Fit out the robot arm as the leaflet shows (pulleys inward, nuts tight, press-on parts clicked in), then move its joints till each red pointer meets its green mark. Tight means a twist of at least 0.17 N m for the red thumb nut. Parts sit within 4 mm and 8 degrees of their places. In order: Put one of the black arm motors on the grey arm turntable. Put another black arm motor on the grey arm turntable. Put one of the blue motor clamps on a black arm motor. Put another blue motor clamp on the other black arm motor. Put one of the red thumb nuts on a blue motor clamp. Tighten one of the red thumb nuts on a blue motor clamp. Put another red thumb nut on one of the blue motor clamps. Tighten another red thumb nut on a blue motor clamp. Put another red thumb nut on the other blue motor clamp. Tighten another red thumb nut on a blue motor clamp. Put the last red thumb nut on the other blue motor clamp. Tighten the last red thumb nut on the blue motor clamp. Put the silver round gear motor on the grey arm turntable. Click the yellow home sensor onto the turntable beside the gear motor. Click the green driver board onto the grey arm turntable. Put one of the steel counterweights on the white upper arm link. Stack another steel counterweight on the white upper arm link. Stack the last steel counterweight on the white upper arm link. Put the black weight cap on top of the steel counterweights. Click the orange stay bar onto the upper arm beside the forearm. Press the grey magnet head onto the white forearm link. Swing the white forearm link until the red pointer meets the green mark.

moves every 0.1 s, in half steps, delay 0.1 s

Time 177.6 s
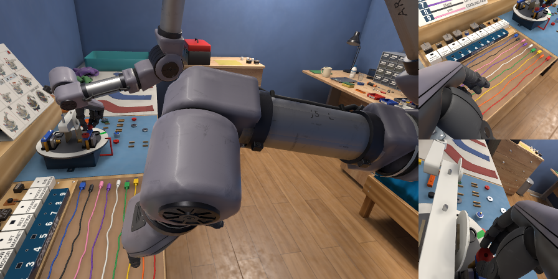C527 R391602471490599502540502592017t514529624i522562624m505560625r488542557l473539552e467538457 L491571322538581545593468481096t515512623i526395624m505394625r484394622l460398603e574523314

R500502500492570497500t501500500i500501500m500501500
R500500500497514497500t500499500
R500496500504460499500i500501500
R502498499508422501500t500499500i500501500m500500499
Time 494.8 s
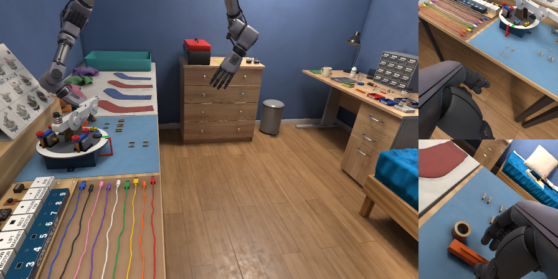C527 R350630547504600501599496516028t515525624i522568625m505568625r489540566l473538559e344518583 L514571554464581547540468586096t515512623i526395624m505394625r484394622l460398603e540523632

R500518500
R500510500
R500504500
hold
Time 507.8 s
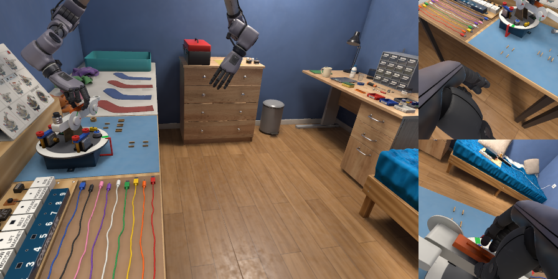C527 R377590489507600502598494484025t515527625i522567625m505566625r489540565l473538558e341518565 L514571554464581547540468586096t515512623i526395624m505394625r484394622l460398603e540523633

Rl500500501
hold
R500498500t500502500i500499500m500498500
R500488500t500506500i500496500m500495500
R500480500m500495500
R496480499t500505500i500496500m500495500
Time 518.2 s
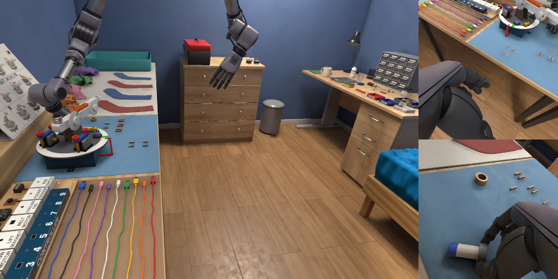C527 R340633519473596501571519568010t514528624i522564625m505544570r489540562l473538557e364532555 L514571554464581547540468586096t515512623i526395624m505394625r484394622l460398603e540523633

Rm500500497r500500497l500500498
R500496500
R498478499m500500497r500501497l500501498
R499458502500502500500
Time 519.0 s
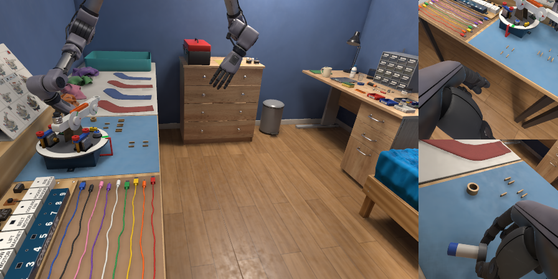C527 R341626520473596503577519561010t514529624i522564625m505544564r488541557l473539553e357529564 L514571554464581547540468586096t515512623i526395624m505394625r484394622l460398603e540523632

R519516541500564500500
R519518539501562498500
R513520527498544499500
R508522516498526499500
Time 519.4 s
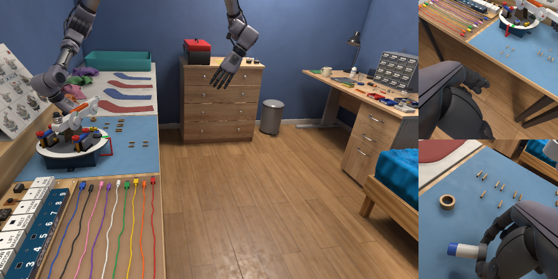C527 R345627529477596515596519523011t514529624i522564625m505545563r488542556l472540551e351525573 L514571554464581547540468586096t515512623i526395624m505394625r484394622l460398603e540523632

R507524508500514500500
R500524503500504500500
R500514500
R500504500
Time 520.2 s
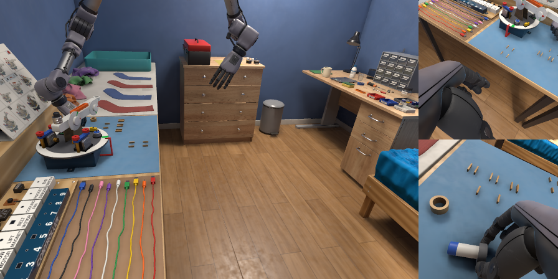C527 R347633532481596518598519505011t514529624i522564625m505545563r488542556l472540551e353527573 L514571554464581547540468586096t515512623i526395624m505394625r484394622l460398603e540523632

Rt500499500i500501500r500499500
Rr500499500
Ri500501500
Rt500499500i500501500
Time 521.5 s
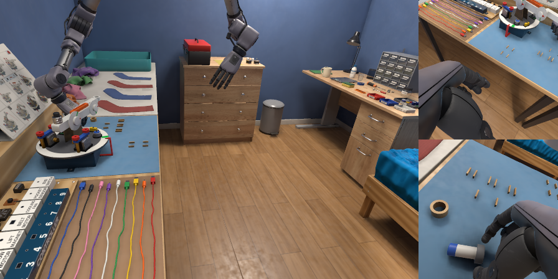C527 R347629532480596518598519505022t515521624i523572625m505543573r489540565l473538558e350524576 L514571554464581547540468586096t515512623i526395624m505394625r484394622l460398603e540523632

R500476500
hold
hold
hold
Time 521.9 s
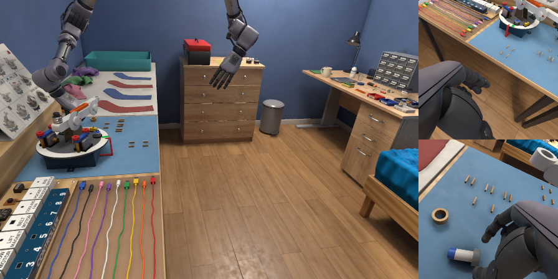C527 R347623533481596518598519505022t515521624i523572625m505543574r489540566l473538559e345521579 L514571554464581547540468586096t515512623i526395624m505394625r484394622l460398603e540523632

R500500497512502504500t500498500i500501500
R501502496525504506500
R501504491533506509500i500501500
R500504493537508510500
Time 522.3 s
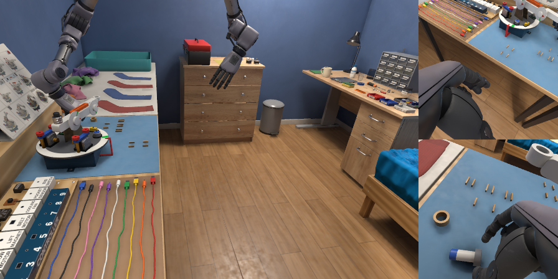C527 R347624532479594527598520505023t515520624i523573625m505543574r489540566l473537559e348523575 L514571554464581547540468586096t515512623i526395624m505394625r484394622l460398603e540523633

R502502494531506508500
R502500497521504505500
R500500500512502504500
hold
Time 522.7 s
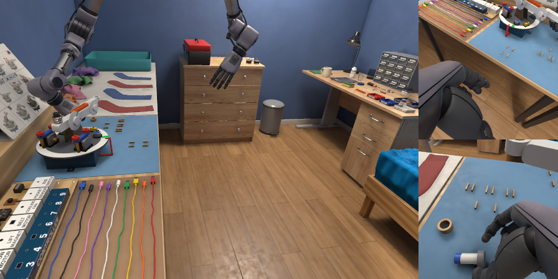C527 R347624532476585546597524506024t515519624i523573625m505543574r489540566l473538559e356529563 L514571553464581547540468586096t515512623i526395624m505394625r484394622l460398603e540523633

hold
hold
R502518501500494500500
R505534504500490500500
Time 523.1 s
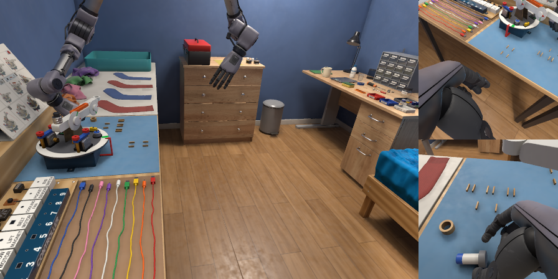C527 R347624532475583550597525506024t515519624i523573625m505543574r489540566l473538559e357530562 L514571554464581547540468586096t515512623i526395624m505394625r484394622l460398603e540523633

R508536503500492500500
R502532501500494500500
R498526499
R501520498
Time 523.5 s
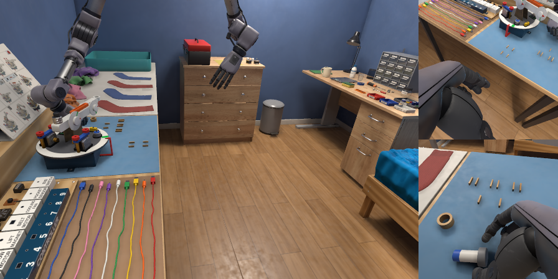C527 R347631533473583548596525512024t515519624i523573625m505543574r489540566l473538559e364532555 L514571554464581547540468586096t515512623i526395624m505394625r484394622l460398603e540523632

R500510500
hold
hold
Rt500502500i500499500
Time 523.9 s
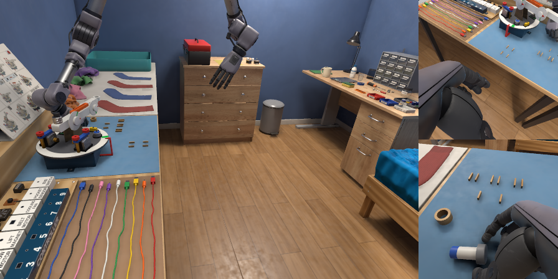C527 R348634533472583548596525512024t515519624i523573625m505543574r489540566l473538559e366533551 L514571554464581547540468586096t515512623i526395624m505394625r484394622l460398603e540523632

Rt500505500i500495500
hold
Rt500504500i500495500
Rt500503500i500495500
Rt500503500i500495500
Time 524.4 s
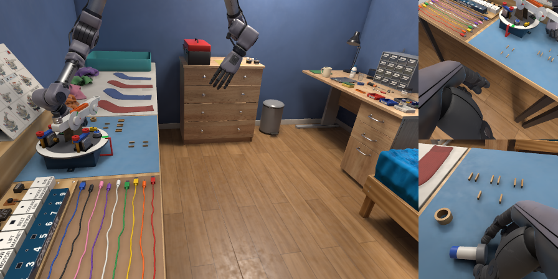C527 R348634533472583548596525512016t515524624i522568625m505543574r489540566l473538559e366533551 L514571554464581547540468586096t515512623i526395624m505394625r484394622l460398603e540523633

Rt500503500i500495500
Rt500503500i500498500
Ri500496499
Rt500508498i499491497m500500498r500500498l500500498
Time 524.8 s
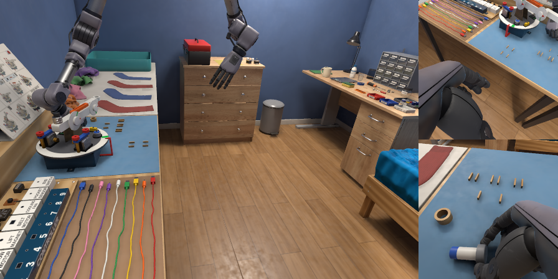C527 R348634532472583548596525512013t515526624i522565626m505543574r489540566l473538559e366533551 L514571554464581547540468586096t515512623i526395624m505394625r484394622l460398603e540523633

Rt501513496i499486495m500500497r500500497
Rm500500497l500500497
Rt503514497i499487496m500500497r500500497
Rm500500497r500500497l500500498
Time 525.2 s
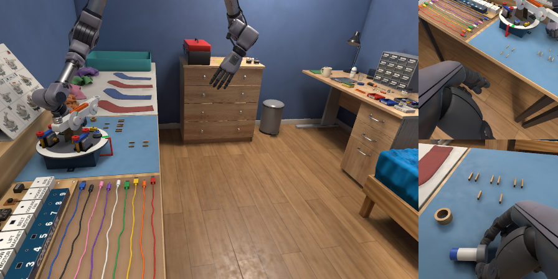C527 R348634533472583548596525512011t514527624i522563625m505543571r489540563l473538557e366533552 L514571554464581547540468586096t515512623i526395624m505394625r484394622l460398603e540523633

Ri499487496m500500497l500500498
Rm500500497r500500497l500500498
hold
R500496500m500500497r500501497l500501498
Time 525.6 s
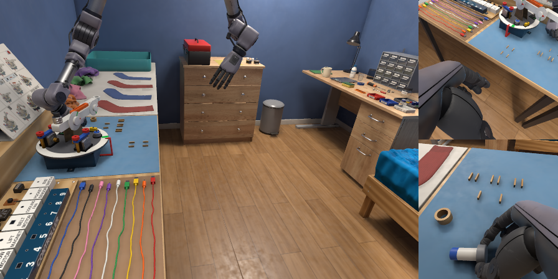C527 R348634532472583548596525512011t514527624i522563625m505543567r489540559l473538555e366533551 L514571554464581547540468586096t515512623i526395624m505394625r484394622l460398603e540523633

R500476500
R500454497499502502500
R500448483491514509500m500501498r500501499l500501498
R506450465482528514500
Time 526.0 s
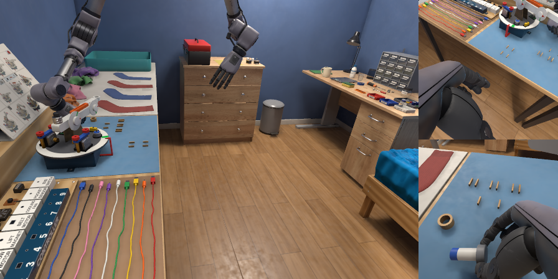C527 R348627532472583547596526510011t514527624i522563625m505543565r488541557l473538553e362532559 L514571554464581547540468586096t515512623i526395624m505394625r484394622l460398603e540523632

R501452454475544521500
R494456451470556525500m500501499r500501499l500501499
R487458453470560528500
R479456457473562527500
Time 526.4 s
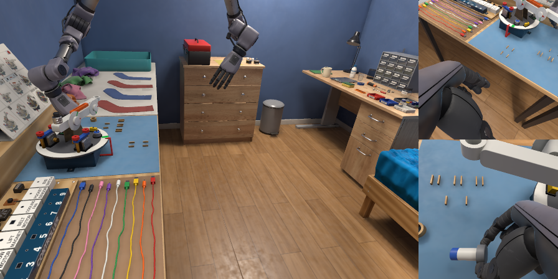C527 R347617521472587540587541472012t514527624i522563625m505545563r488542556l472540551e349525572 L514571554464581547540468586096t515512623i526395624m505394625r484394622l460398603e540523632

R473456463476564530500
R468456469478562531500
R464452474482562531500
R458450477486562532500
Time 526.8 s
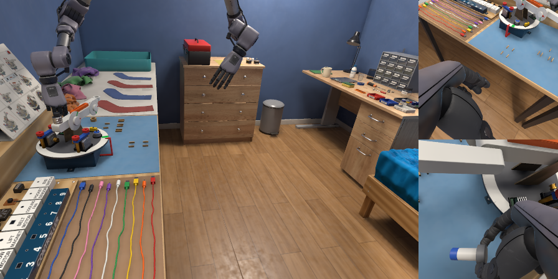C527 R341607514471587539552549430012t514527624i522563625m505545563r488543555l472540551e340515581 L514571554464581547540468586096t515512623i526395624m505394625r484394622l460398603e540523632

R453448480487562535500
R449446485490562535500
R444440489494564535500
R443434490497564535500
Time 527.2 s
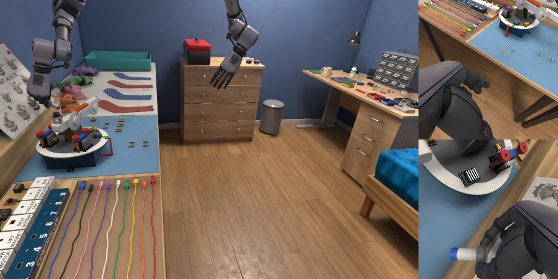C527 R330595510470583547501549413012t514527624i522563625m505545563r488543555l472540551e335509583 L514571554464581547540468586096t515512623i526395624m505394625r484394622l460398603e540523632

R441428496497564535500
R437422501498564536500
R436418506500562534500
R441420506500560534500t504514496
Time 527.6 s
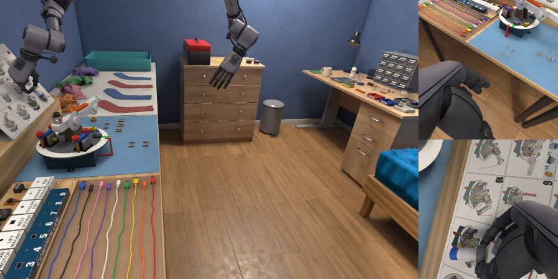C527 R318579510475577559448541425012t514527624i522563625m505545563r488543555l472540551e328500576 L514571554464581547540468586096t515512623i526395624m505394625r484394622l460398603e540523633

R451438506502548528500
R468458506502532521500
R482478504502516511500
R493492502
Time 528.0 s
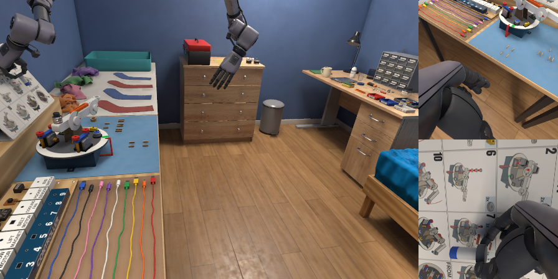C527 R309567512480574565422528444012t515527624i522563625m505545563r488543555l472540551e321490568 L514571554464581547540468586096t515512623i526395624m505394625r484394622l460398603e540523633

R499498502
hold
hold
B500505500
B500514500
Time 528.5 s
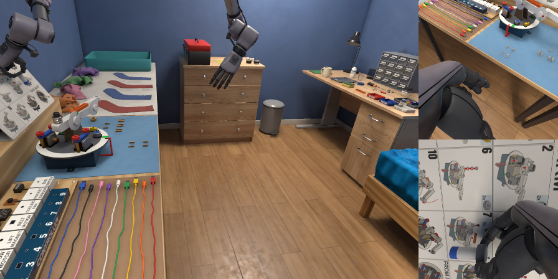C527 R309566512481573566421528446012t515527624i522563625m505545563r488543555l472540551e321489567 L514571554464581547540468586096t515512623i526395624m505394625r484394622l460398603e540523633

B500525500
B500535500
B500543501
B499550501
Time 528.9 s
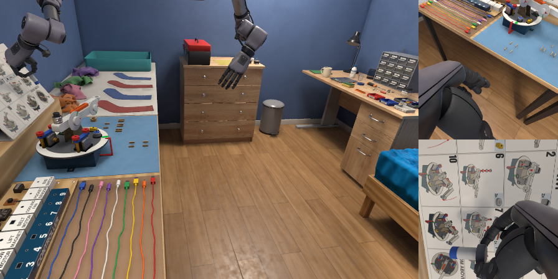C527 R318566514481573566421528446012t515527624i522563625m505545563r488543555l472540551e331489569 L523571555464581547540468586096t515512623i526395624m505394625r484394622l460398603e550523634

B499556501
B500562500
B500566500
B500568501
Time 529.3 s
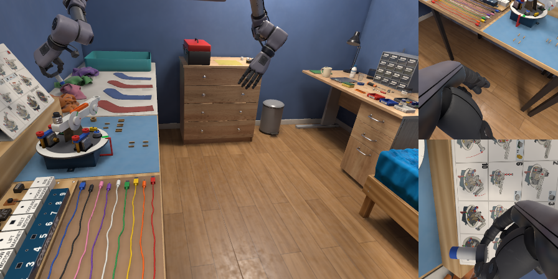C527 R346566519481573566421528446012t515527624i522563625m505545563r488543555l472540551e355489574 L551571561464581547540468586096t515512623i526395624m505394625r484394622l460398603e573523639

B499566501
B499564501
B500563501
B500557501
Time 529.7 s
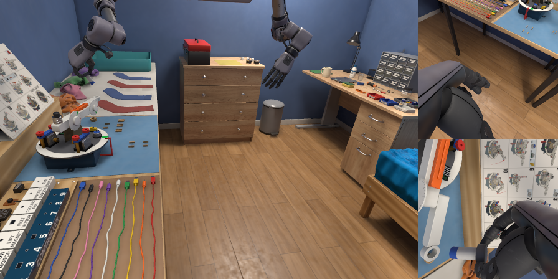C527 R375566524481573565421528445012t515527624i522563625m505545563r488543555l472540551e384489579 L580571567464581547539468586096t515512623i526395624m505394625r484394622l460398603e602523645

B500552500
B500545500
R500500500500502500500 B500536500
B500526500
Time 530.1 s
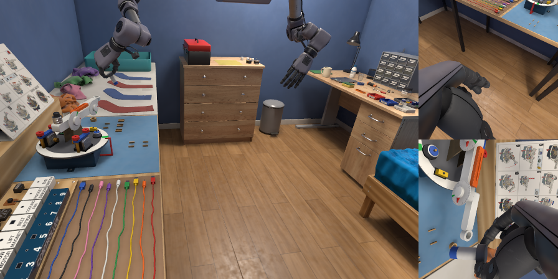C527 R397567528481573565421528445012t515527624i522563625m505545563r488543555l472540551e407489584 L602571571464581547539468586096t515512623i526395624m505394625r484394622l460398603e625523650

B500517500
B500508501
hold
hold
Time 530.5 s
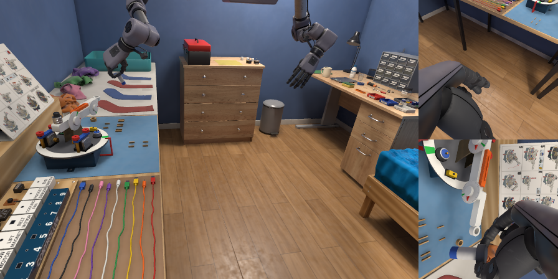C527 R403566529481573566421528446012t515527624i522563625m505545563r488543555l472540551e415489585 L608571573464581547539468586096t515512623i526395624m505394625r484394622l460398603e633523652

hold
hold
R479510502497506510500
R454520505493512522500t502514496
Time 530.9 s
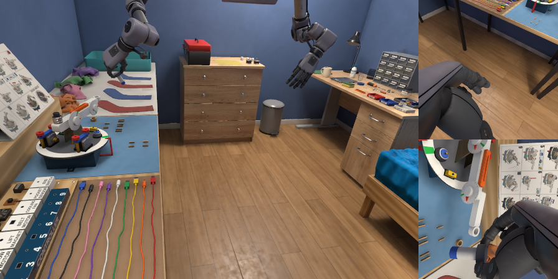C527 R402566529480573565420526446012t515527624i522563625m505545562r488543555l472540551e415489585 L607571573464581547539468586096t515512623i526395624m505394625r484394622l460398603e633523652

R436532512491516533500
R419538512492520541500
R418542514494522545500
R426540512495518544500
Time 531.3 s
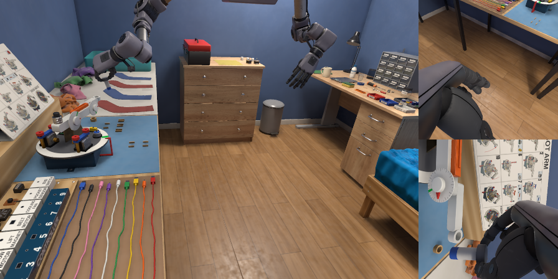C527 R387574531472571565409502458012t515527624i522563625m505545562r488543555l472540551e426507588 L608571573464581547539468586096t515512623i526395624m505394625r484394622l460398603e633523652

R446536509496512532500
R469530505498506519500
R486518502
hold
